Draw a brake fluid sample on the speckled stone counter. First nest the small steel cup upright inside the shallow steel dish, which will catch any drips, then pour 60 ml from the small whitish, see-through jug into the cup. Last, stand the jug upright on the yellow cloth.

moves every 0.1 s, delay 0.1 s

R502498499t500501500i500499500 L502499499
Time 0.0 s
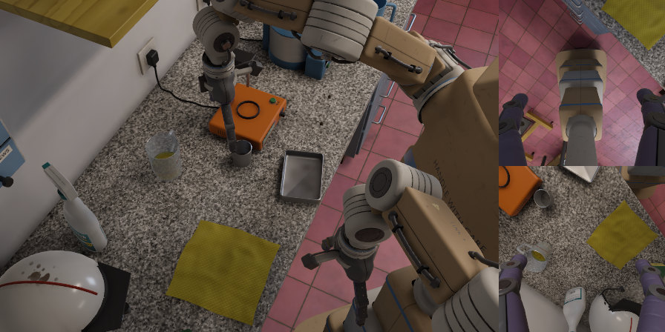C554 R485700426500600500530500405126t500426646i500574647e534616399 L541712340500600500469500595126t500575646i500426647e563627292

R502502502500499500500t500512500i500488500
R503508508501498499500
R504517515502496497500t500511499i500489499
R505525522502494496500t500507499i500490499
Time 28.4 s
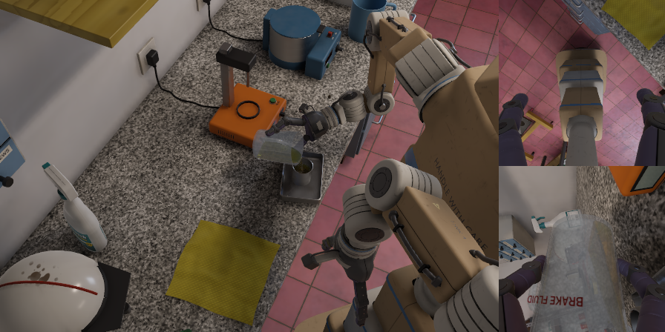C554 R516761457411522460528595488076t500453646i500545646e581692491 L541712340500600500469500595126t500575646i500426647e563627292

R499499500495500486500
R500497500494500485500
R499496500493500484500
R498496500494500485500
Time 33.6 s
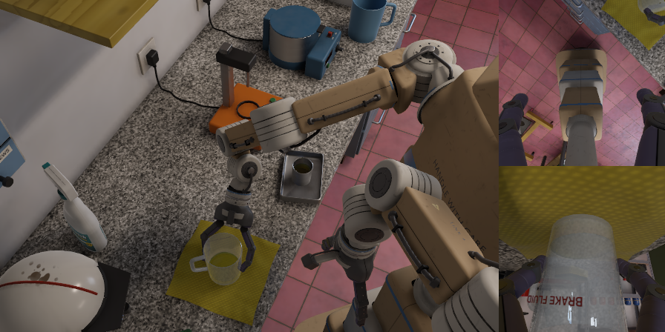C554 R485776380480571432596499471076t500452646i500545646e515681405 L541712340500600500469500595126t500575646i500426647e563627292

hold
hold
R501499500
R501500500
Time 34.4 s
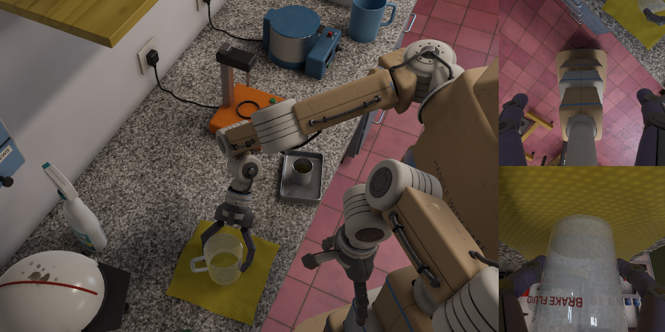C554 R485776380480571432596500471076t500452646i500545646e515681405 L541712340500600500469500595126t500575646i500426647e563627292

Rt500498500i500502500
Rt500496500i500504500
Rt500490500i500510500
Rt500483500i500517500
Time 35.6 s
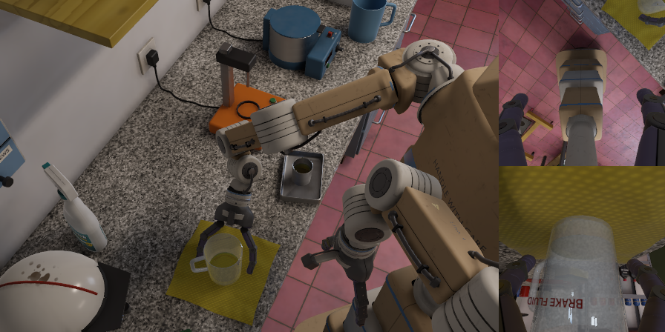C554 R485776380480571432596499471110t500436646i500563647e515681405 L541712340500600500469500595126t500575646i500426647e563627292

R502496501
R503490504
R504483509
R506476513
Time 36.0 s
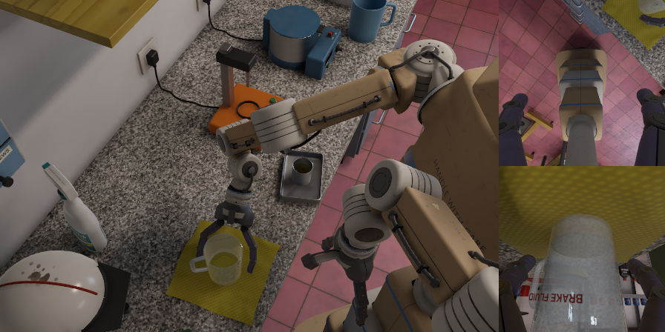C554 R485774382480571432596500471110t500436646i500563647e515679406 L541712340500600500469500595126t500575646i500426647e563627292

R507470517
R508465520e494475511
R508466519e493470519
R507469517e493466524
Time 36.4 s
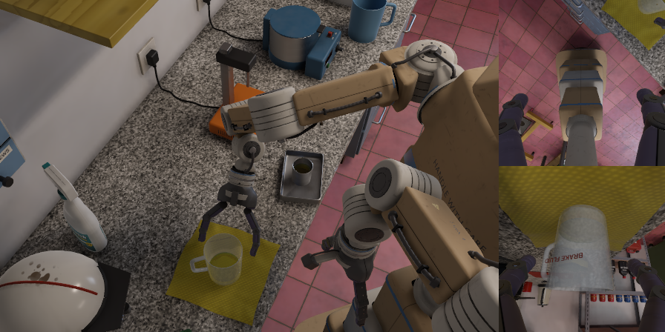C554 R487762389479571433595500470110t500436646i500563647e512668409 L541712340500600500469500595126t500575646i500426647e563627292

R506475513e496473522
R505481509e499480515
R503489504e499490508
R502495501
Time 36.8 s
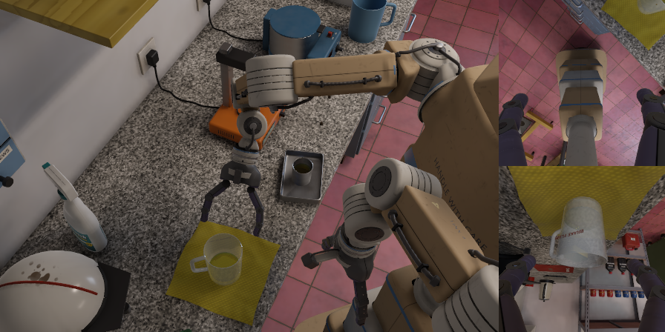C554 R489754394479571432596500470110t500436646i500563647e511660415 L541712340500600500469500595126t500575646i500426647e563628292

hold
hold
hold
hold
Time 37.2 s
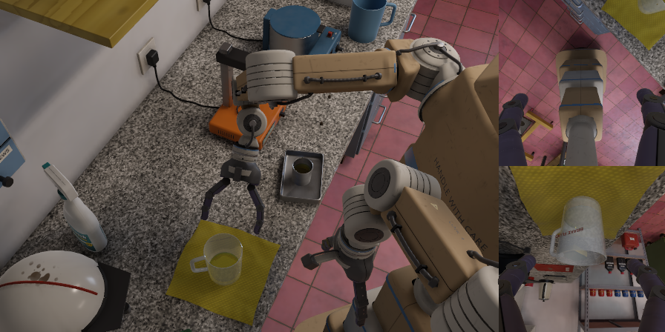C554 R489753395480571432596499471110t500436646i500563647e511659416 L541712340500600500469500595126t500575646i500426647e563627292

hold
R502499500
hold
hold
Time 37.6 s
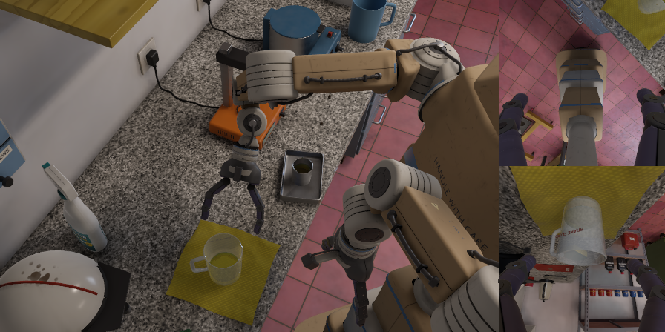C554 R489753395480571432596499471110t500436646i500563647e511659416 L541712340500600500469500595126t500575646i500426647e563627292

hold
hold
hold
hold
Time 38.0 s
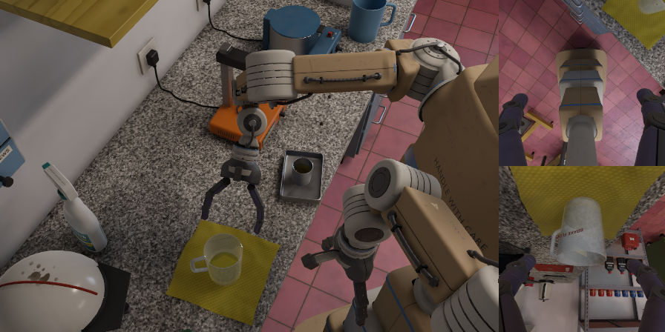C554 R489753395480571432596499471110t500436646i500563647e511659416 L541712340500600500469500595126t500575646i500426647e563627292

hold
hold
hold
hold
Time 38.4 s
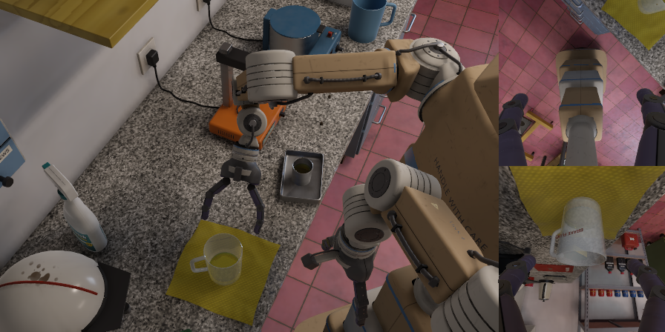C554 R489753395480571432596499471110t500436646i500563647e511659416 L541712340500600500469500595126t500575646i500426647e563627292

hold
hold
hold
hold
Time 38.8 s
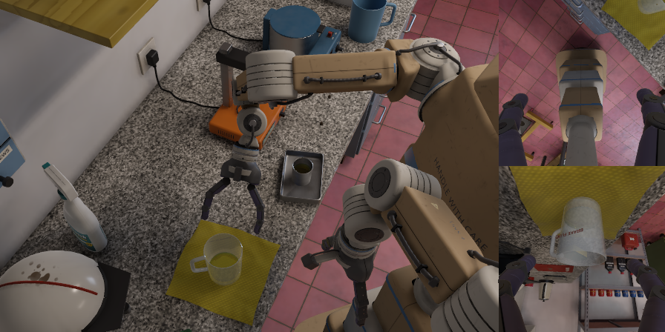C554 R489753395480571432596499471110t500436646i500563647e511659416 L541712340500600500469500595126t500575646i500426647e563627292

hold
hold
hold
hold
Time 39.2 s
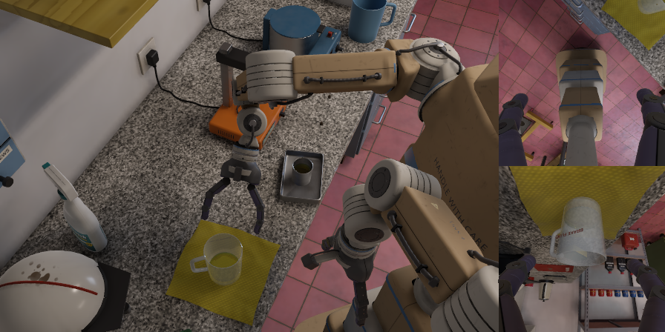C554 R489753395480571432596499471110t500436646i500563647e511659416 L541712340500600500469500595126t500575646i500426647e563627292

done
